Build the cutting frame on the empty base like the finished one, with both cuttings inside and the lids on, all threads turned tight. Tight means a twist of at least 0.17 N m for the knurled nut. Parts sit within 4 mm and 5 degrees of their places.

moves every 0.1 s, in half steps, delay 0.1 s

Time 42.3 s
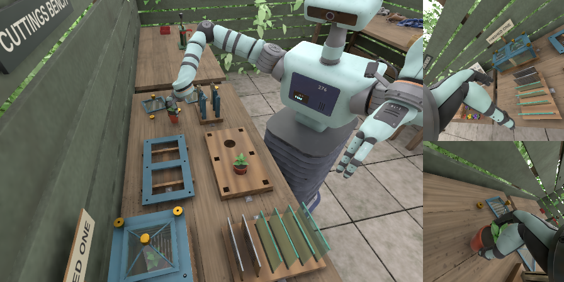C544 R453652461500600500433500575048t513510605i520570606m505571605e495575506 L569578319500600500574500567081t513510603i518411604m503410605e653566324

R579470449
R586478443
R588482442
R591482441
R591484441
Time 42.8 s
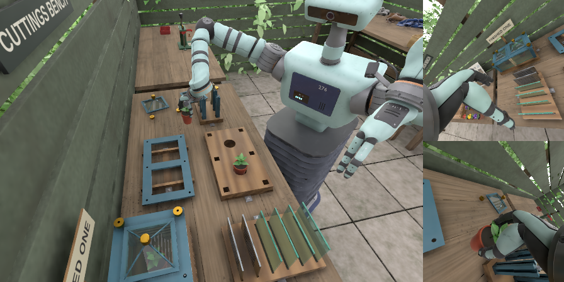C544 R475646446499600500433500575048t513509605i520570606m505571605e492571495 L569578319500600500574500567081t513510603i518411604m503410605e653566324

R589484441
R591482441
R591482441
R590484443501498498500
R587484444
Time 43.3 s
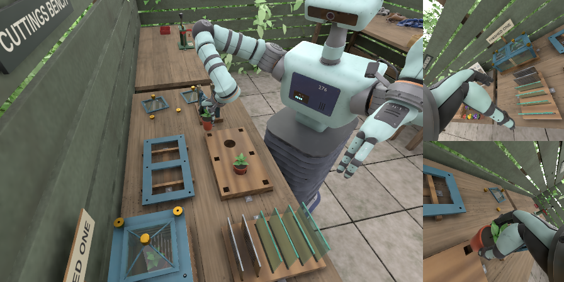C544 R499641430499600500433499574048t513509605i520570606m505571605e492569472 L569578319500600500574500567081t513510603i518411604m503410605e653566324

R582488446
R573496453
R554514467
R535528480
R517528492
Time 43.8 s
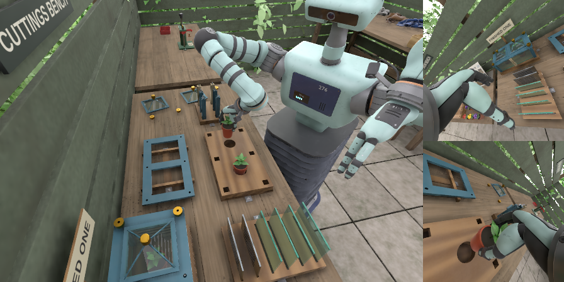C544 R517642417499600501433499574048t513509605i520570606m505571605e495572453 L569578319500600500574500567081t513510603i518411604m503410605e653566324

R504522500
R501512503498500499500
hold
hold
hold
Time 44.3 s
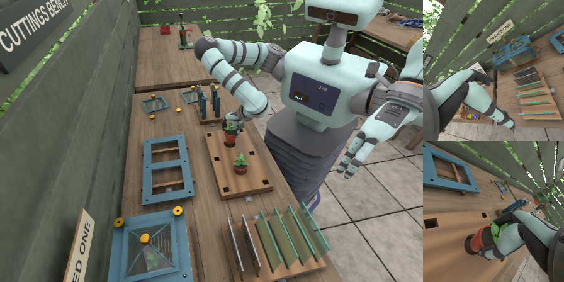C544 R519647417500600500433500574048t513509605i520570606m505571605e494575452 L569578319500600500574500567081t513510603i518411604m503410605e653566324

hold
hold
R498498504
hold
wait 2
R501514503
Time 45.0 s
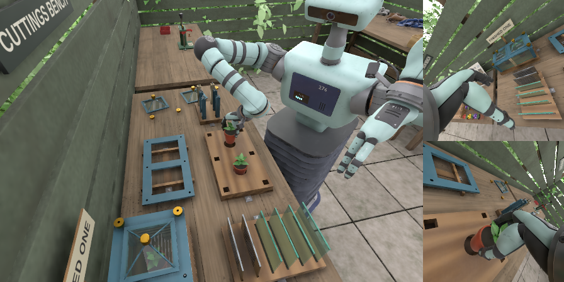C544 R518647417500600500433500574048t513509605i520570606m505571605e494575452 L569578319500600500574500567081t513510603i518411604m503410605e653566324

R501530503
R499528502
R499518502
R501514503
R501514503
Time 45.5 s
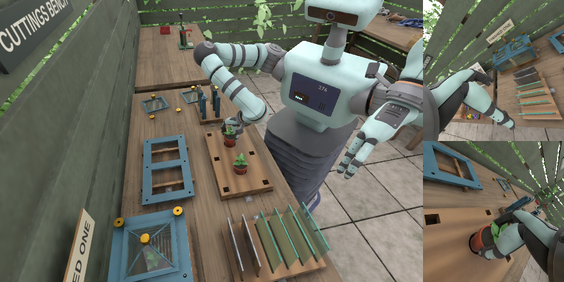C544 R518654417500600500433500574048t513509605i520570606m505571605e494580450 L569578319500600500574500567081t513510603i518411604m503410605e653566324

R501512503
R501510503
R501506503
hold
hold
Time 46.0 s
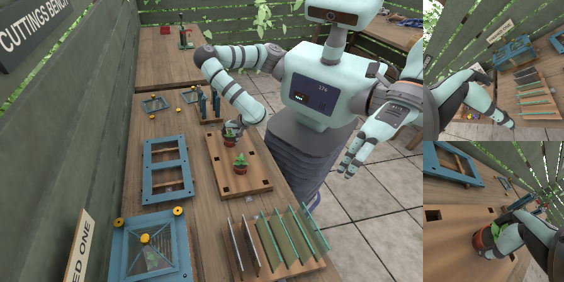C544 R518657417500600500433500574050t513509605i520570606m505571605e494582450 L569578319500600500574500567081t513510603i518411604m503410605e653566324

Rt501505500i500497500m500497500
Rt499500500i500499500m500499500
Rt500499500i500501500m500501500
Rt500499500i500502500m500502500
Rt500498500i500503500m500503500
Rt500497500i500503500m500503500
Rt500492500i500507500m500506500
Rt500494500i500505500
hold
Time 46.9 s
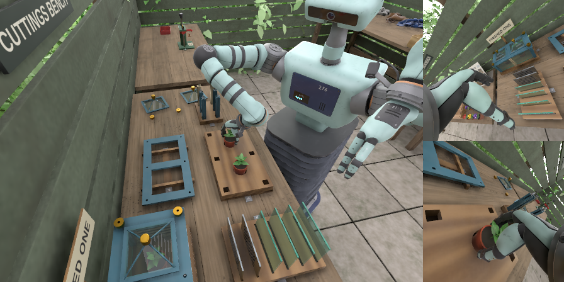C544 R518657417500600500433500574062t513503605i520577606m505577606e494582450 L569578319500600500574500567081t513510603i518411604m503410605e653566324

hold
R499496502
R499492502
R501480503
R501462503
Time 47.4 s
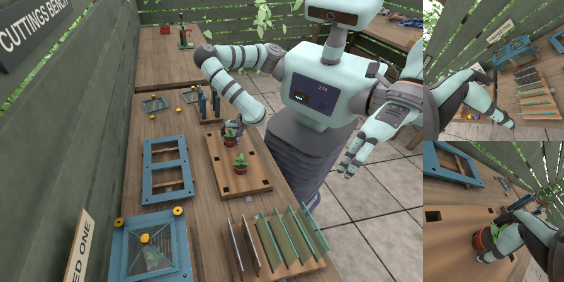C544 R518654417500600500433500574065t512500605i520578606m505579605e494581450 L569578319500600500574500567081t513510603i518411604m503410605e653566324

R501444503
R501428503
R501416503e511448520
R502408501
R499410502
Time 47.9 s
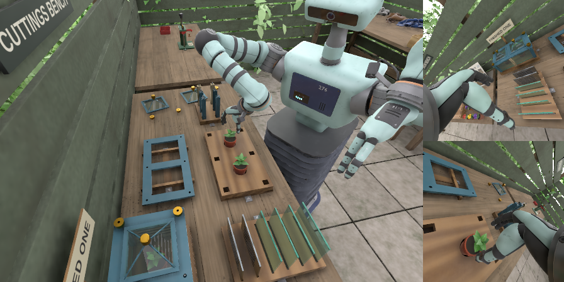C544 R518635417500600500433500574065t513500605i520578606m505579605e496566456 L569578319500600500574500567081t513510603i518411604m503410605e653566324

R501420503500500500500
R501434503
R501446503
R501464503
R499484502
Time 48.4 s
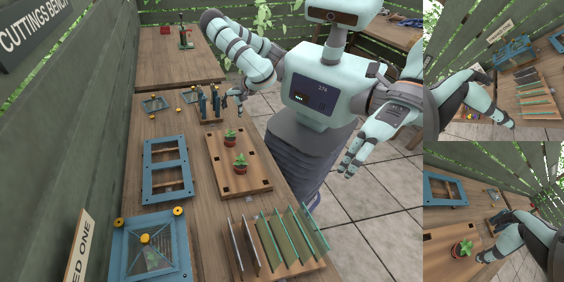C544 R518618417500600500433500574065t513500605i520578606m505579605e501555461 L569578319500600500574500567081t513510603i518411604m503410605e653566324

R499496502
hold
hold
B500502497
B499508487
B498516473
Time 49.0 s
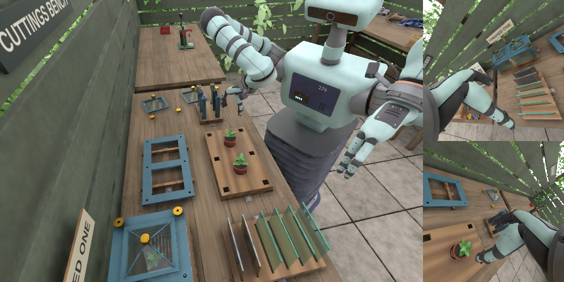C544 R518618417500600500433500575065t513500605i520578606m505579605e502554462 L568578319500600500574500567081t513510603i518411604m503410605e652566322

B497525459
B496532448
B496537439
B496540433
B496542429
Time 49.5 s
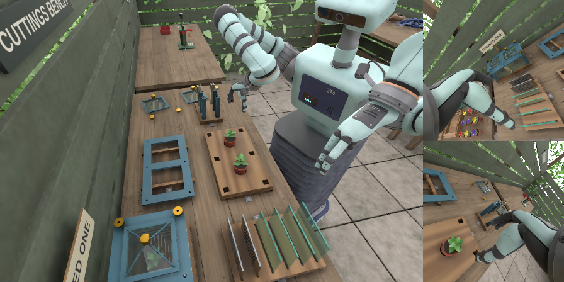C544 R526618425500600500449500586065t513500605i520578606m505579605e520554473 L557578319500600500586500552081t513510603i518411604m503410605e638566305

B496543429
B496541432
B496537438
B497532447
B497526457
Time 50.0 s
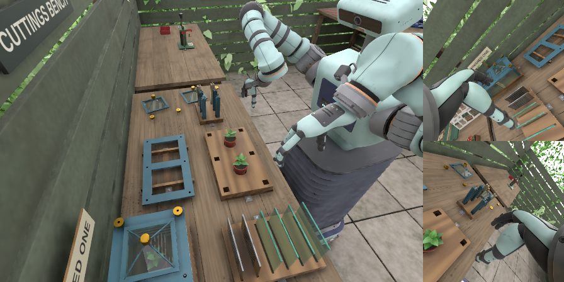C544 R538618433500600500472500596065t513500605i520578606m505579605e544555481 L541578322500600500596500528081t513510603i518411604m503410605e616566289

B498518470
B499509484
hold
hold
hold
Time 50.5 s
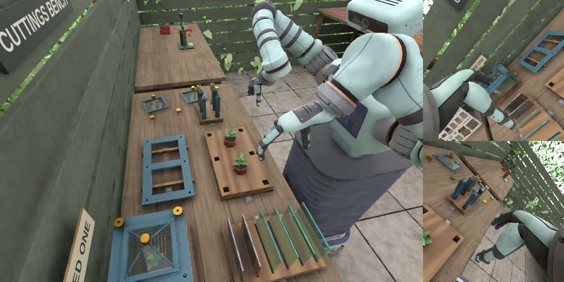C544 R542618435500600500480500598065t513500605i520578606m505579605e549555482 L536578325500600500598500520081t513510603i518411604m503410605e610566287

hold
hold
hold
hold
hold
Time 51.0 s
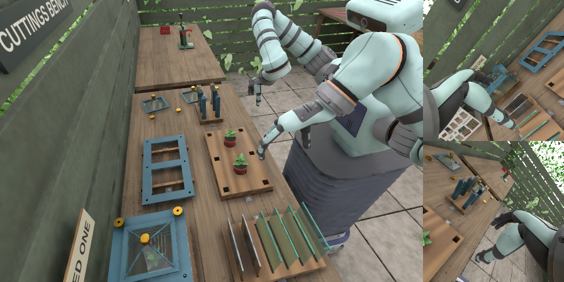C544 R542618435500600500480500598065t513500605i520578606m505579605e549554482 L536578325500600500598500520081t513510603i518411604m503410605e611566287

R483498514500486500500t500502500i500499500m500497500
R465498524500470500500t500508500i500493500m500492500
R458498527500464500500t500511500i500490500m500488500
R457500529499464502500t500511500i500490500m500488500
R455500528499464502500t500509500i500490500m500495500
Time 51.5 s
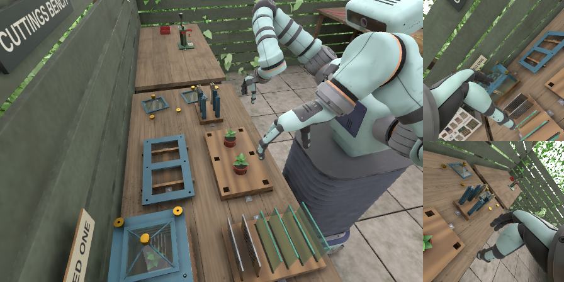C544 R534618440500600500459500591049t513509605i520570606m505569606e553553489 L536578325500600500598500520081t513510603i518411604m503410605e611566287

R456500527500462500500t500503500i500496500m500495500
R458500527500462500500t500503500i500496500
R457498529499464502500t500500499i500497499m500498499
R455498528499464502500t500506499i500495499m500497499
R455500528501464503500t500501500i500499500m500499500
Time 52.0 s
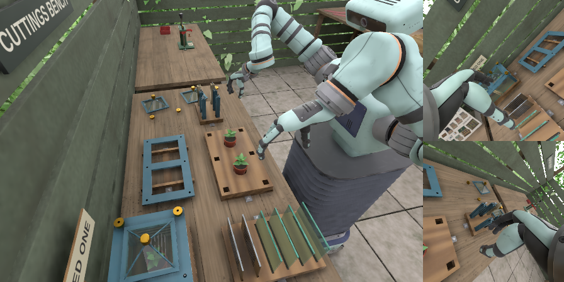C544 R521619447501600499430501571035t513515604i520562605m505563605e557556501 L536578325500600500598500520081t513510603i518411604m503410605e611566287

R458500527501464503500i500501500m500500501
R458500527499464502500m500501500
R458498527500464500500
R458498527500464500500
R456500527499464502500
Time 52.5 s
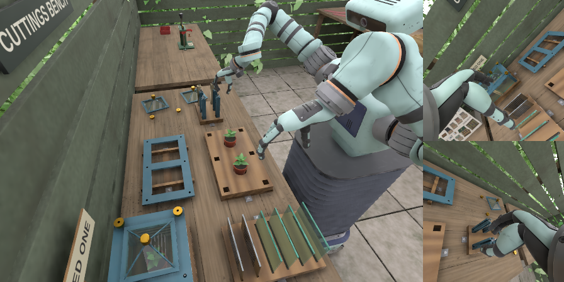C544 R508620454501600500409500542034t513516605i520562605m505562605e562561512 L536578325500600500598500520081t513510603i518411604m503410605e611566287

R456500527499464502500
R458498527499464502500
R458500527499464502500
R458504526499464502500
R459510524499464502500
